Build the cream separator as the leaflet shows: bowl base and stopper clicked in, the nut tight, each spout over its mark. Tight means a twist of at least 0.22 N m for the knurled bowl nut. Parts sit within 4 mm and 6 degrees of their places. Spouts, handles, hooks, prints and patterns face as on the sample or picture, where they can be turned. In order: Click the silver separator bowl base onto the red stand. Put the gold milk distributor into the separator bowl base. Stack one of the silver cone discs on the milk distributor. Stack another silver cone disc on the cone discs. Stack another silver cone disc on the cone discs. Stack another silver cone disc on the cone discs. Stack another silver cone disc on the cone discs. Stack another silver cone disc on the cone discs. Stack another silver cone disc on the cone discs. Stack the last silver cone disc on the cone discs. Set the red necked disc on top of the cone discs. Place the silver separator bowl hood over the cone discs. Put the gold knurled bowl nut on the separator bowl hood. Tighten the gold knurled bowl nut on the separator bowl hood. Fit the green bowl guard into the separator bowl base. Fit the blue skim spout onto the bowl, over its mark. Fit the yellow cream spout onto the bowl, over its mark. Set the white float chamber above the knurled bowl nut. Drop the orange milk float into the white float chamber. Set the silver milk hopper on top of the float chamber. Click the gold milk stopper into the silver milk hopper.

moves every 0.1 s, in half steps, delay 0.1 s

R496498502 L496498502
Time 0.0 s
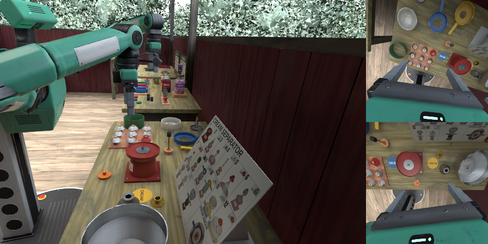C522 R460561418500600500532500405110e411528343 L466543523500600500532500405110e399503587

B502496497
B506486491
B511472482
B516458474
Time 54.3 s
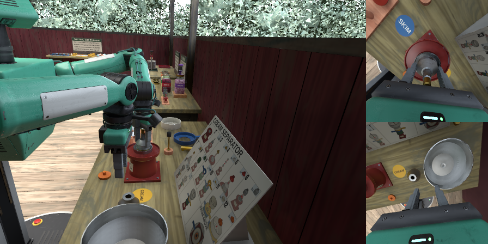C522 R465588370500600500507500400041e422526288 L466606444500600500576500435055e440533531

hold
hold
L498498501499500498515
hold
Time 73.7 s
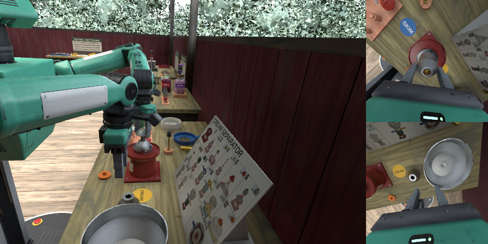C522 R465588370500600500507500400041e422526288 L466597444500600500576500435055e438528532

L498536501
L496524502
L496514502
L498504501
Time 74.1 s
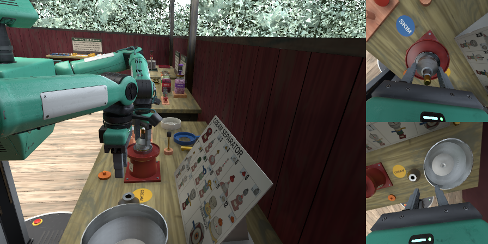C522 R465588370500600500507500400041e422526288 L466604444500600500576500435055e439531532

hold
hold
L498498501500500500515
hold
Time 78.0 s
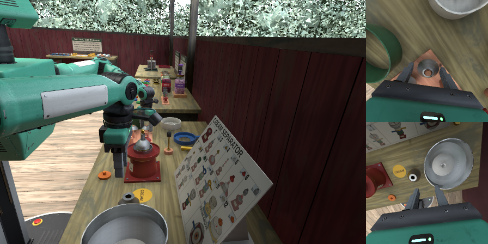C522 R465588370500600500507500400041e422526288 L454633543500600500576500435070e376551588

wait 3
L499496498
L500496496
hold
hold
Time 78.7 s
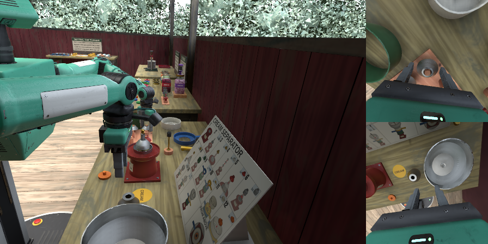C522 R465588370500600500507500400041e422526288 L454632543500600500576500435070e376551588

hold
L498498501500500500482
hold
hold
hold
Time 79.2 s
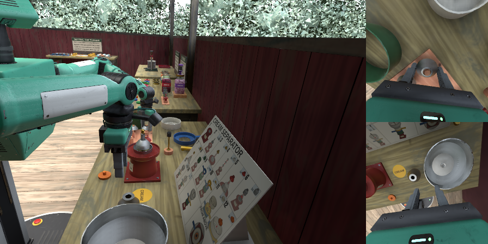C522 R465588370500600500507500400041e422526288 L454632543500600500576500435055e376551588

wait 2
L497484499e502490499
L499470498
L498456496
L498452492
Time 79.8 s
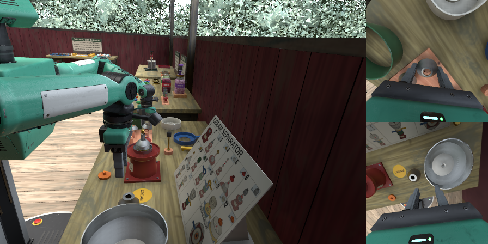C522 R465588370500600500507500400041e422526288 L454627543500600500576500435055e375549588

L502442472
L506438448
L509432428e542470486
L509432415e553466481
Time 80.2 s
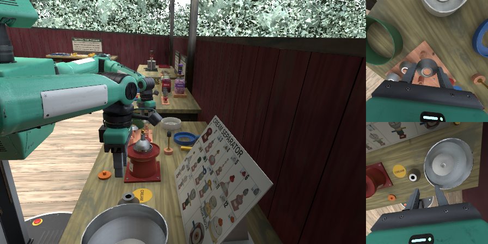C522 R465588370500600500507500400041e422526288 L455613531500600500576500435055e380546586

L510434408e563464473
L508438404e565464470
L510444403e571464463
L511446401e573462457
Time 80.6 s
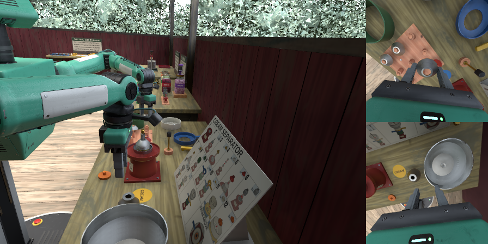C522 R465588370500600500507500400041e422526288 L457602514500600500576500435055e393538580

L511450396
L511452396
L510458394
L510460394e573466435
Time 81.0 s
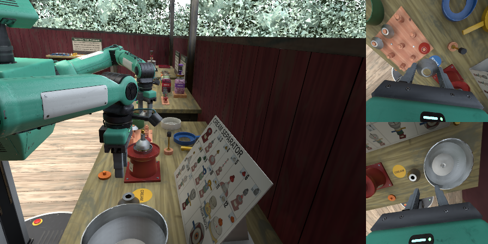C522 R465588370500600500507500400041e422526288 L460592490500600500576501435055e408531569

L512466394e571462427
L512468394
L510474390
L510480390
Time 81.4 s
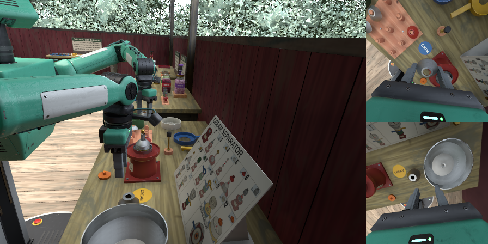C522 R465588370500600500507500400041e422526288 L463586470500600501576501435055e423523553

L511488392e558482411
L511494396
L508498418
L505502442
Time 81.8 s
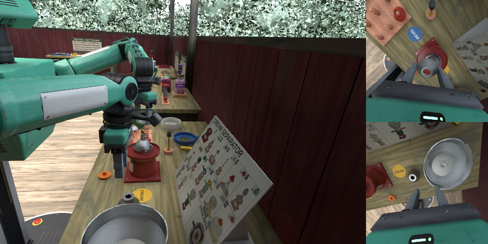C522 R465588370500600500507500400041e422526288 L465585447499600501576501435055e434521536

L503506470
L502506486
L498504496
L497500499
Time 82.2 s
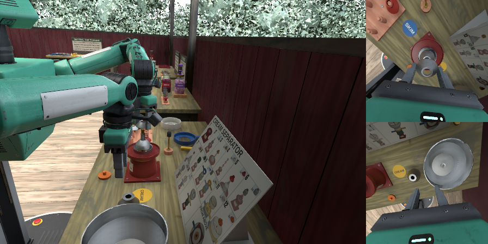C522 R465588370500600500507500400041e422526288 L466586444499600500576501435055e436521531

hold
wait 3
L497498504
L496498504
hold
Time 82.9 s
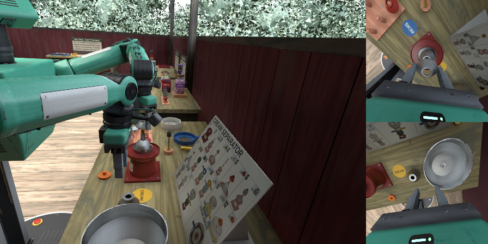C522 R465588370500600500507500400041e422526288 L466586444500600500576500435055e436521532

hold
hold
L498508501
L498518501
L496534502
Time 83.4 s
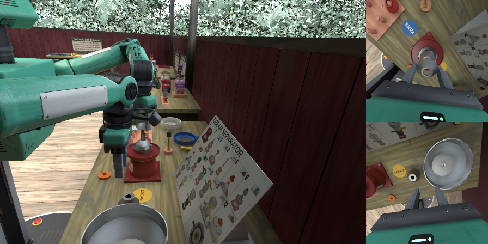C522 R465588370500600500507500400041e422526288 L466588444500600500576500435055e436522532

L496544502
L499550503e509518496
L499548503e509520496
L498540501
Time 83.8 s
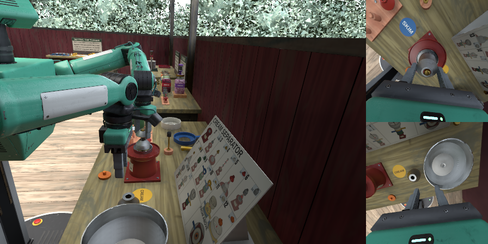C522 R465588370500600500507500400041e422526288 L466598444500600500576500435055e438526531

L496534502
L498522501
L496514502
L496506502
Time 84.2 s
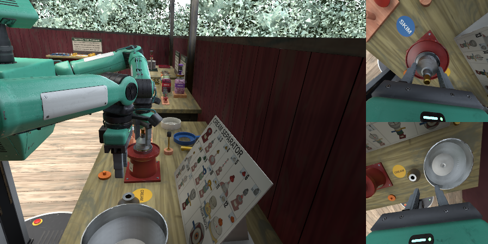C522 R465588370500600500507500400041e422526288 L466604444500600500576500435055e439529531

hold
hold
L499498503499500498515
hold
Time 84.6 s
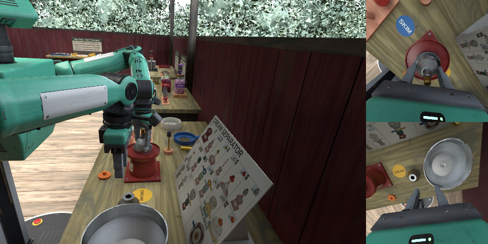C522 R465588370500600500507500400041e422526288 L466604444500600500576500435070e439530531

hold
L498498501
hold
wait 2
L498484501
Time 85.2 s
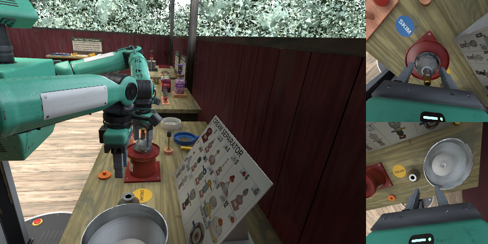C522 R465588370500600500507500400041e422526288 L466604444500600500576500435070e439530532

L499468503
L500460509
L503464523
L509476554
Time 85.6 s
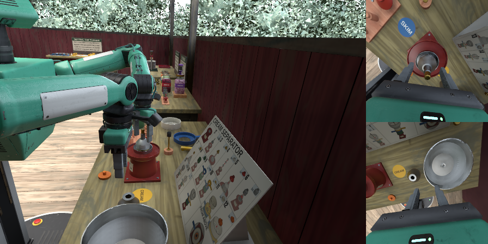C522 R465588370500600500507500400041e422526288 L466597446500600500576500435070e437527534

L512490583e467498559
L512504606
L508510615
L499518619
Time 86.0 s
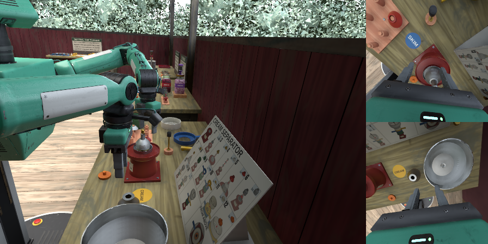C522 R465588370500600500507500400041e422526288 L469597466500600499576499435070e428528549

L491522616e439522579
L483526615e434520575
L477524612
L470528611
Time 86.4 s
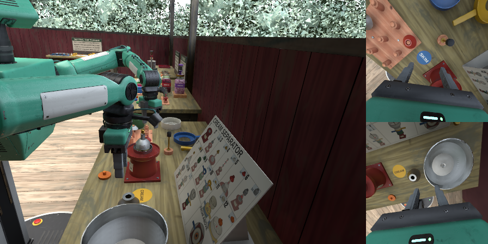C522 R465588370500600500507500400041e422526288 L466602490501600499576499434070e413533566

L464530607
L458532604e417526559
L450534603
L446534598
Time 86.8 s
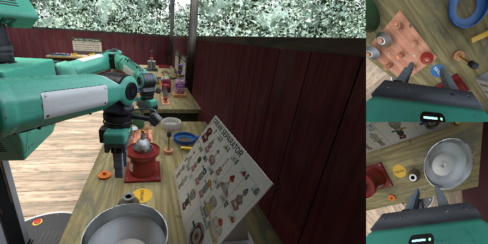C522 R465588370500600500507500400041e422526288 L457610514501600499576499434070e395539579

L440536595501500502500
L433538591
L429540586
L430540575
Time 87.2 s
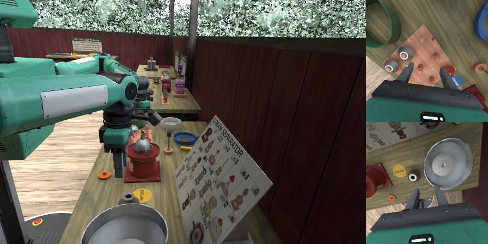C522 R465588370500600500507500400041e422526288 L443619533500600500576500435070e373547588

L434540561
L452540539
L472538520
L489536505
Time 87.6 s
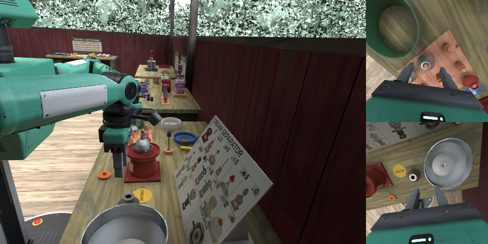C522 R465587370501600500507500400041e422526288 L435626540500600500576500434070e359552591

L496534500
L499526498e513498498
L500516500e511496499
L500506500e506496499
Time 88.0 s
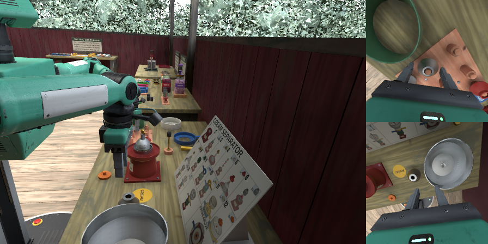C522 R465588370500600500507500400041e422526288 L435632541500600500576500435070e360552591

hold
hold
hold
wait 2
L501498497
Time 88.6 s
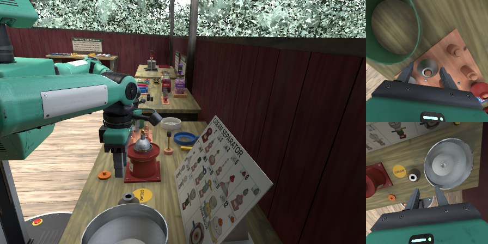C522 R465588370500600500507500400041e422526288 L435633541500600500576500435070e360552591

L500498496
hold
hold
hold
L498498501500500500482
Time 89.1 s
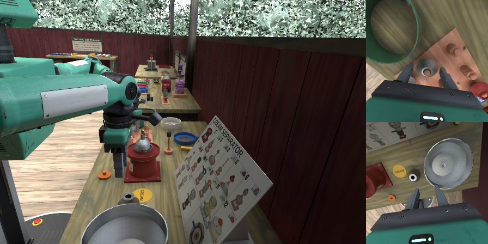C522 R465588370500600500507500400041e422526288 L435633540500600500576500435069e361552590

hold
hold
hold
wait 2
L499484498
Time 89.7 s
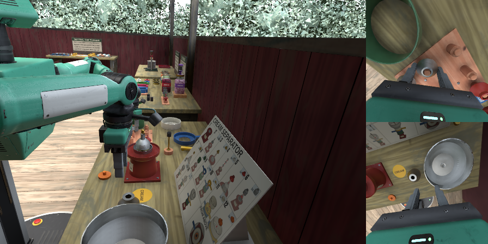C522 R465588370500600500507500400041e422526288 L435632540500600500576500435055e360552590

L499468498
L500456496
L502450490
L512442474
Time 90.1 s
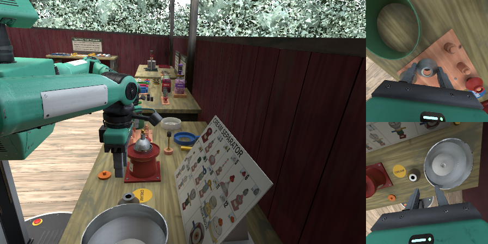C522 R465588370500600500507500400041e422526288 L435625540500600500576500435055e359551591

L523436453
L532432433e573462486
L534432421
L535432413
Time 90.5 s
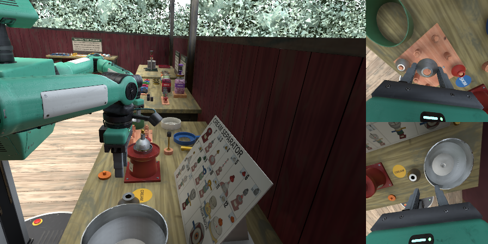C522 R465588370500600500507500400041e422526288 L441611527500600500576500435055e372545588

L535436409
L534442407
L535446404e595452453
L534450403e593452445
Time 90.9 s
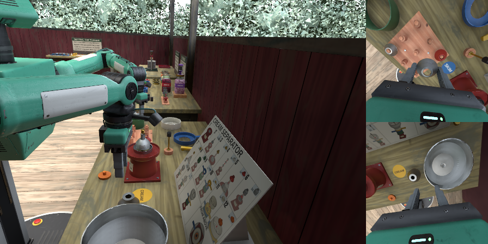C522 R465588370500600500507500400041e422526288 L450598505500600500576500435055e391536581

L533452401e591454440
L531458400e587458432
L532460397
L530466394
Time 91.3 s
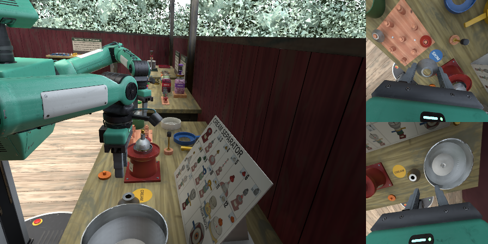C522 R465588370500600500507500400041e422526288 L456590487499600500576501435055e409526567

L528470395499500498500
L527476393
L525480392e568476408
L523488393e563480406
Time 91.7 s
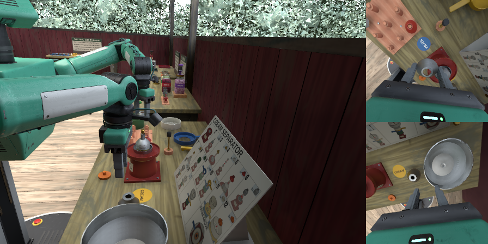C522 R465588370500600500507500400041e422526288 L462585464500600500576500435055e425521549

L520494396e557488407
L515502417e543498425
L509506442
L504506467
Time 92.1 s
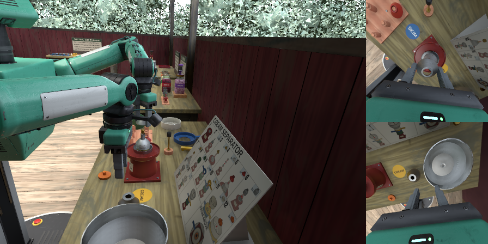C522 R465588370500600500507500400041e422526288 L466586445500600500576500435055e434519533

L499504485
L497502495
hold
hold
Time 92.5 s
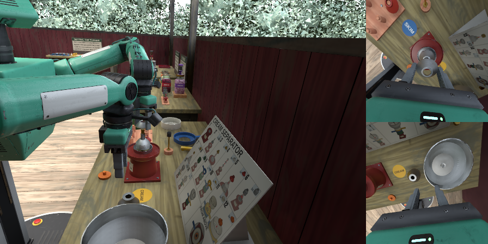C522 R465588370500600500507500400041e422526288 L466586444500600500576500435055e436520531

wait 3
L497500504
L496500504
hold
hold
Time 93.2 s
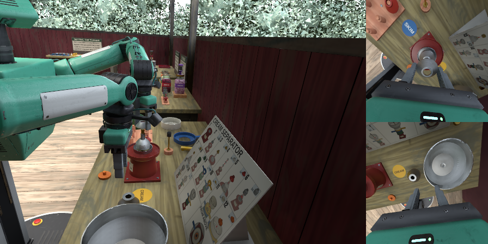C522 R465588370500600500507500400041e422526288 L466586444500600500576500435055e435520532

hold
L498512501
L498526501
L498544501
L498552501
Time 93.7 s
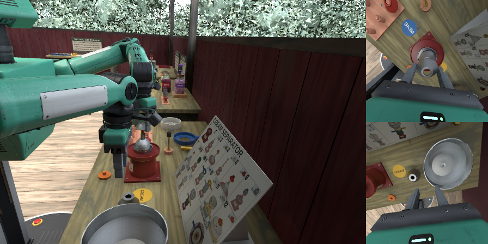C522 R465588370500600500507500400041e422526288 L466590444500600500576500435055e437522531

L496554502
L496548502e509520496
L498534501
L498520501
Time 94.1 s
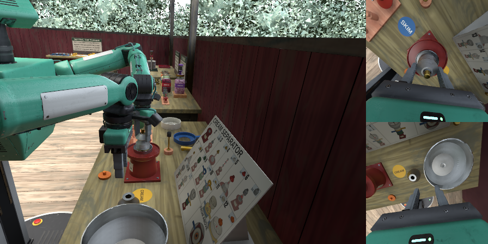C522 R465588370500600500507500400041e422526288 L466601444500600500576500435055e438527531

hold
hold
hold
L498498501500500500515
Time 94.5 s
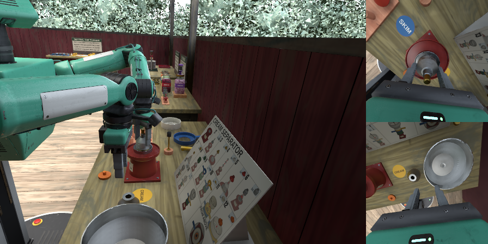C522 R465588370500600500507500400041e422526288 L466603444500600500576500435055e439527531

hold
hold
hold
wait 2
L497484504
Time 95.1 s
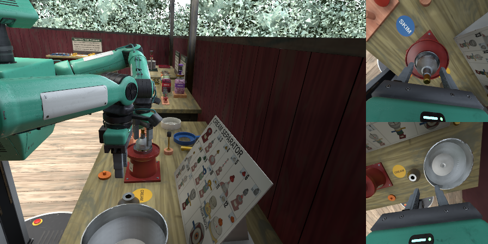C522 R465588370500600500507500400041e422526288 L466603444500600500576500435070e439527531

L497464504
L499436512
L499420525
L496420555
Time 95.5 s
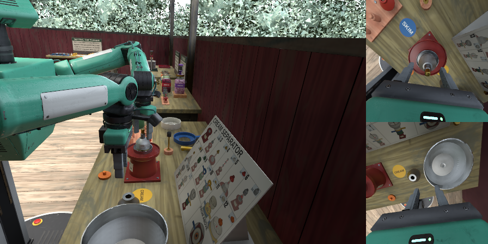C522 R465588370500600500507500400041e422526288 L466589448500600500576500435070e436523534

L493434584e451474567
L487456605
L480476613
L472494614
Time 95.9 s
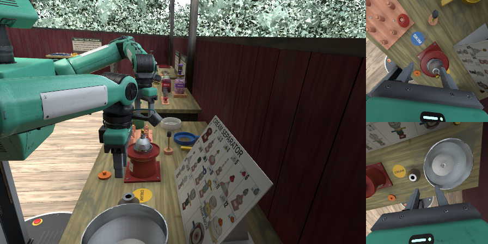C522 R465588370500600500507500400041e422526288 L464582466500600500576500435070e424520550

L466506613e429520586
L462516608e426524581
L458524605e422530577
L452534602e419538571
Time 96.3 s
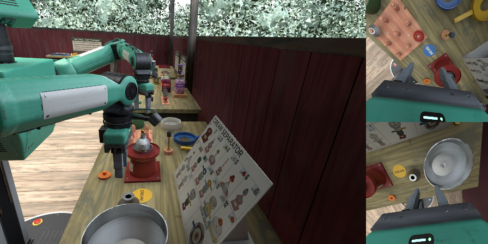C522 R465588370500600500507500400041e422526288 L456585489500600500576500434070e407525568

L449538599e413540568
L443542593
L443546588
L439554584
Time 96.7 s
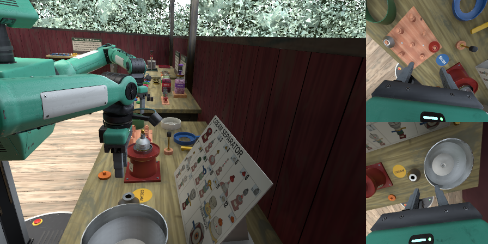C522 R465588370500600500507500400041e422526288 L445594508500600500576500435070e388535582

L437556580
L434560575
L433562571
L432564565
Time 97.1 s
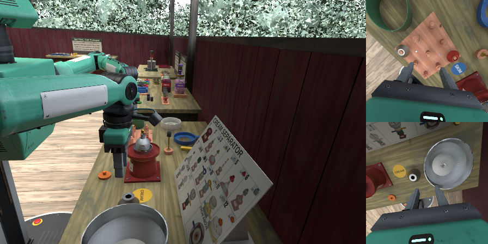C522 R465588370500600500507500400041e422526288 L430608526500600500576500435070e366546590

L430566561
L431568554
L439566544
L458556528
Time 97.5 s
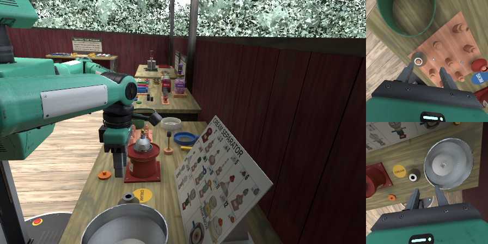C522 R465588370500600500507500400041e422526288 L419621536500600500576500435070e344555591

L476546514
L491540504
L496536502
L497526499
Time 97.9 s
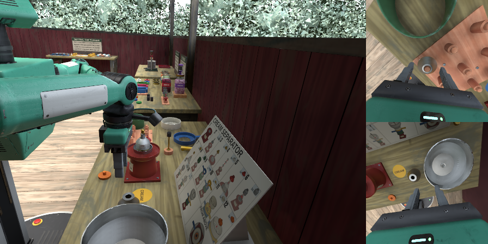C522 R465588370500600500507500400041e422526288 L416631538500600500576500435070e341556590

L499514498
L499506498
hold
hold
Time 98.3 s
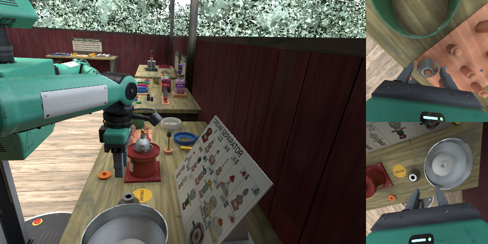C522 R465588370500600500507500400041e422526288 L416633538500600500576500435070e342556591

hold
hold
hold
L498498496
L500498496
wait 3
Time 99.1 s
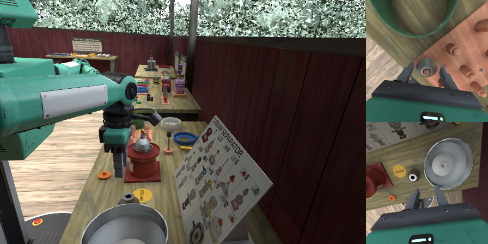C522 R465588370500600500507500400041e422526288 L416632537500600500576500435070e343556591

L498498501500500500482
hold
hold
hold
